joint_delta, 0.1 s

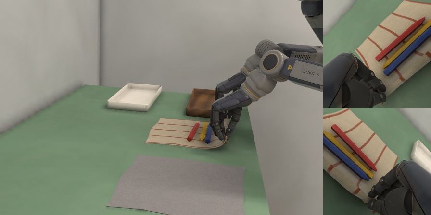R joints -22 -30 -8 123 -20 -58 25, 307 -101 825, 3 0 -100, 99 13 3, 0, tips 15 38 125, 22 51 126, 4 48 126, -13 47 121, -27 49 109. L joints -60 -30 19 122 -13 -61 37, 316 98 824, 3 0 -100, -98 22 -3, 0, tips 14 -38 126, 21 -50 126, 4 -49 126, -13 -47 121, -28 -49 110. Torso joints 622. Base. Camera 363 1134 1176, 12 -96 -27, -99 -14 5

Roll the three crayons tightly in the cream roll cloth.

Rt501514495i499492497m501495497r500500500l500500500 Lt502484494i499508497m501503499r500499500l500500500 B500500500
